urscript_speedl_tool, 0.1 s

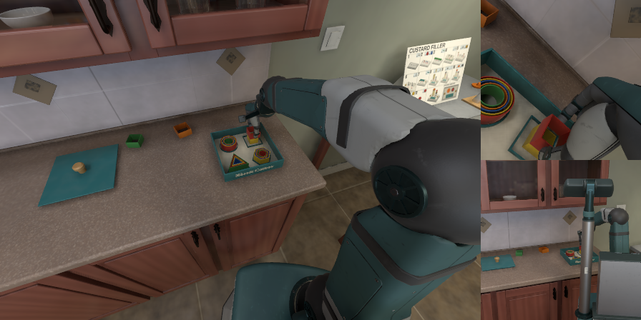R 45 453 525, 3 100 1, -28 0 96, 22, tips 15 20 125, 15 71 126, 6 44 72. Base. Head 6 50. Camera 1426, 0 76 65, 100 0 0

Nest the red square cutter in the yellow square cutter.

speedl(in_tool([-0.003, 0.001, 0.062, 0.00, 0.00, 0.00]), a=5)
rq_move(207)
set_thumb([0.000, 0.000, 0.000])
set_index([0.000, 0.000, 0.000])
set_middle([0.000, 0.000, 0.000])
set_base([0.000, 0.000, 0.00])
set_head([0.00, 0.00])
